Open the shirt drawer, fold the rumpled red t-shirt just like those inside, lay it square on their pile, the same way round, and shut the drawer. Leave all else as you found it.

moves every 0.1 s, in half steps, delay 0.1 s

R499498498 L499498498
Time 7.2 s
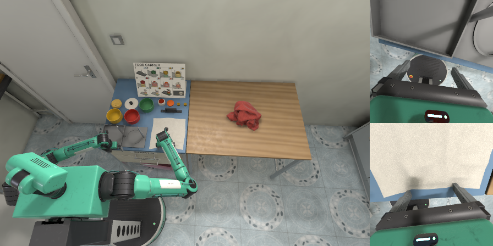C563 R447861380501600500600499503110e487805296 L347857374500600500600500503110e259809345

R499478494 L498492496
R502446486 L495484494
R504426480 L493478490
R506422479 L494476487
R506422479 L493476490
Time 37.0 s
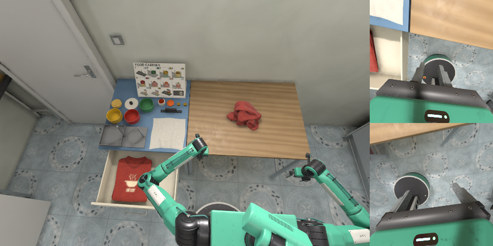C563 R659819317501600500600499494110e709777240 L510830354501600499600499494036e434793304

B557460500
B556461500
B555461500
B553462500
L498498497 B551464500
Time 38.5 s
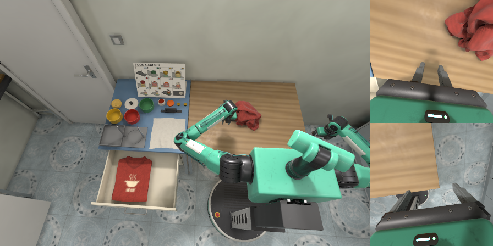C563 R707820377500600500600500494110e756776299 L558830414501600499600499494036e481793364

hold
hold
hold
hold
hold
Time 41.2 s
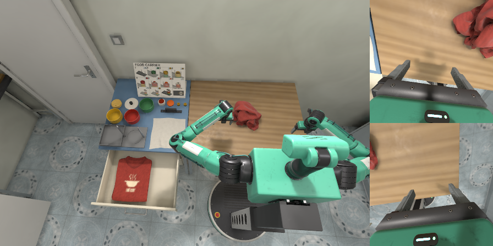C563 R680823391501600500600499494090e746786329 L550825411501600499600499494110e474789360

R426508539e455510575 L477486491502500500500
R426508537e455504573 L477486489
R426508537e450504569 L477486489
R426508539e442512564 L477486489
R428510537 L479486491
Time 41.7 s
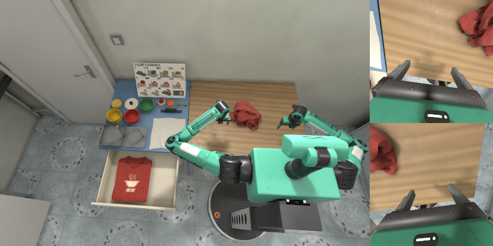C563 R660826402501600500600499494090e733789349 L544822409501600500600499494110e469785356

R428508537 L479486491
R426508537e440504556 L479486491
R426508537e444486562 L479486489
R428508537e441490554 L479484491
R428508539 L477484491500500502500
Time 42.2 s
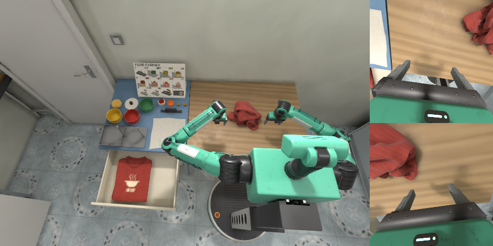C563 R639829413501600500600499494090e716791365 L538819407501600500600499494110e464782353

R428508537 L479486489
R426508537 L479486489
R434508534 L481486491
R459504521 L490490495
R488500505
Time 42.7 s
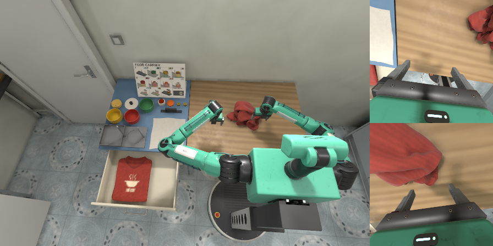C563 R619832424501600499600499494090e697791375 L532815405500600500600500494110e460778349

R502498498
hold
hold
L500498498
R502498498
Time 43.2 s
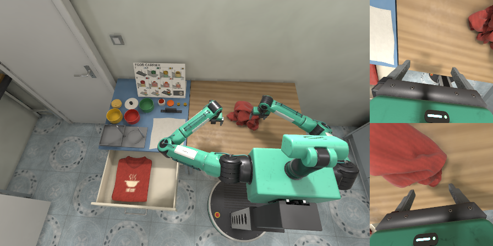C563 R618832425500600500600500494090e695791376 L532815405500600500600500494110e460777349

R506500498
hold
R502498498
hold
hold
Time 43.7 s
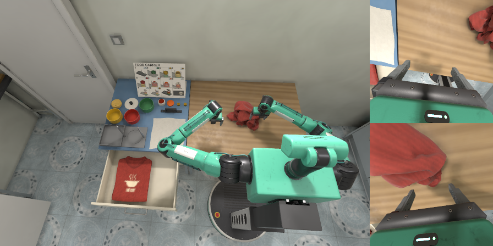C563 R618832425500600500600500494090e696791376 L532815405500600499600500494110e460777349

R502522498
R502544496
R502554494
R500552494
R500554494
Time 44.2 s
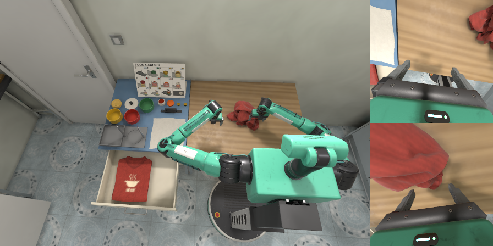C563 R618840424500600500600500494090e695794374 L531815405500600499600500494110e460777349

R500554496
R500554494e497514490
R500548494502500502500
R502528496
R502508498
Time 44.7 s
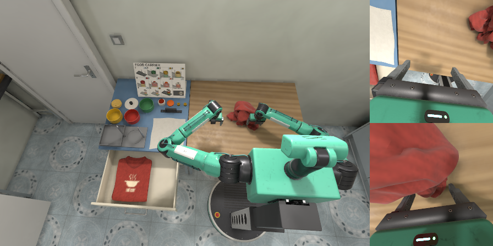C563 R617855423500600500600500494090e694799371 L531815405500600499600500494110e460777349

hold
R502498498
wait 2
R502498498500500500460
R502498498500500500460
R502498498500500500460
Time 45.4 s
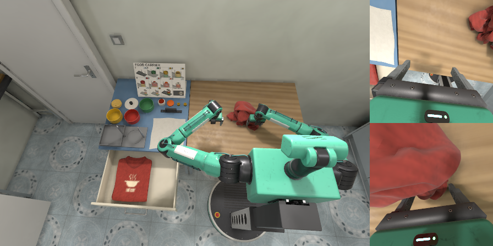C563 R617856423500600500600500494086e694799370 L531815405500600499600500494110e460777349

R502498498500500500460
R502498498500500500490
R500498498500500500490
R500498498500500500490
R502498498500500500472
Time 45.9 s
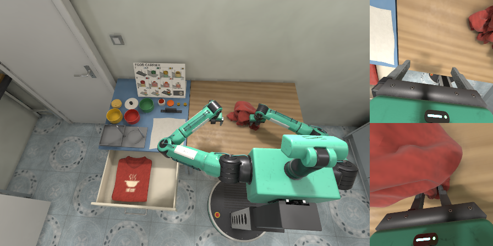C563 R617856423500600500600500494028e694799370 L531815405500600499600500494110e460777349

hold
hold
hold
hold
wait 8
R502460504506496502500
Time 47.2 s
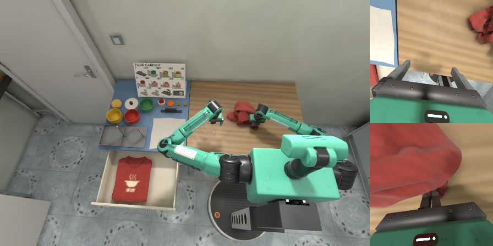C563 R617856423500600500600500494004e694799370 L531815405500600500600500494110e460777349

R503422508510492501500
R505408508512492499500
R503410508512492499500
R503408508512492501500e512462523
R503408508510492501500e512460523
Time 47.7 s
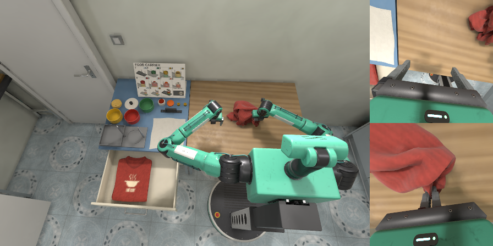C563 R618836426499600510600501501004e698794373 L531815405500600500600500494110e460777349

R503408508510494499500e507462522
R503408508512494499500e505462522
R503408508512492499500
R503408508512492501500
R503408510514492503500
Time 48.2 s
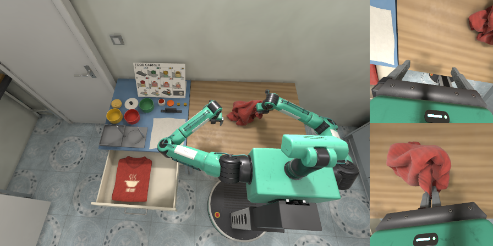C563 R618811428498598520600500508004e700783379 L531815405500600499600500494110e460777349

R503410512518492505500
R501408512518492507500 L502498498502500500500
R501406512518492507500
R501406512518492507500
R501408512520492507500e509456513
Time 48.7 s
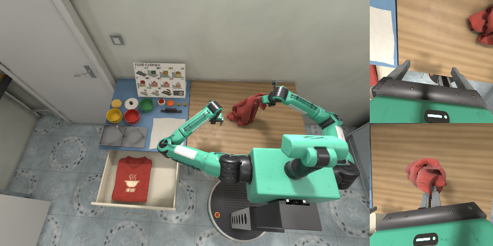C563 R618786432491593536599503515004e702773383 L531815405500600500600500494110e459777349

R501406512520492507500
R501406510518492507500
R501406512518492505500
R501406512520492505500
R499406510520492507500
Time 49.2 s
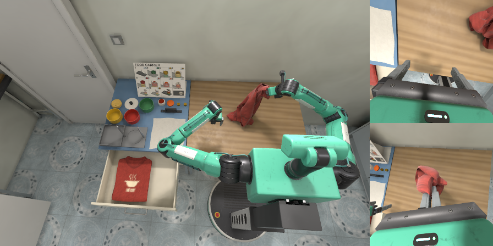C563 R618761436483585551597505523004e704762387 L531815405500600500600500494110e459777349

R501406510520492507500
R501406510518492507500
R501406510518492507500
R499406510520492507500e502458506
R501404510521492509500e504458504
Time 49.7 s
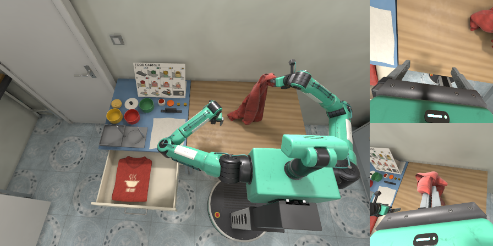C563 R617736439475573563595506531004e704751389 L531815405500600500600500494110e459777349

R501402510521492509500
R501404510520492507500
R501404510520492507500
R501404508520492507500
R501404508520492507500
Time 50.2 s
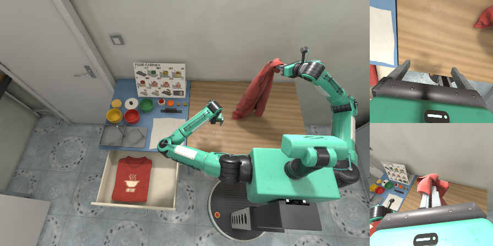C563 R617710443465559573592505539004e704740391 L531815405500600500600500494110e459777349

R501404508518492507500
R501404508518492507500
R501404508521494509500
R501404508521494509500
R500404506520492507500e496462498
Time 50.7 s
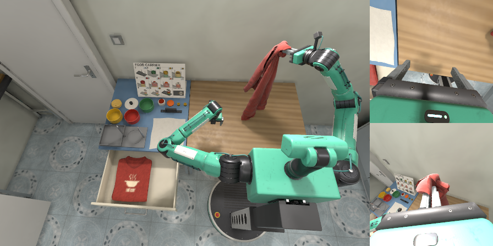C563 R616684446457543580589503546004e701730392 L531815405500600500600500494110e459777349

R500404506520492507500e494464498
R502410506518492507500
R502442502512494505500
hold
R504496498
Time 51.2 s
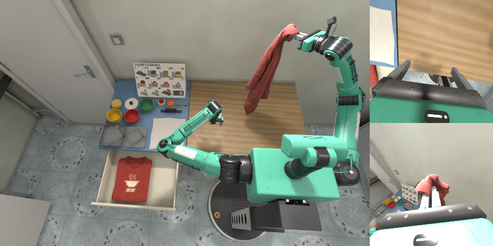C563 R616664448451530582586500552004e699720391 L531815405500600500600500494110e459777349

R504498498502500500500
hold
hold
hold
hold
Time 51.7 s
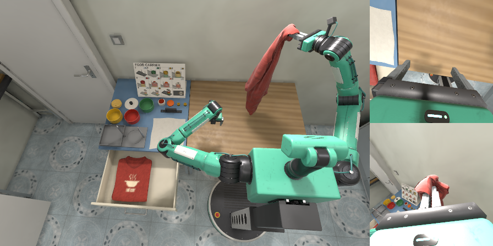C563 R616664448451529582586500551004e699721391 L531815405500600500600500494110e459777349

hold
R504498496
hold
R504498494
hold
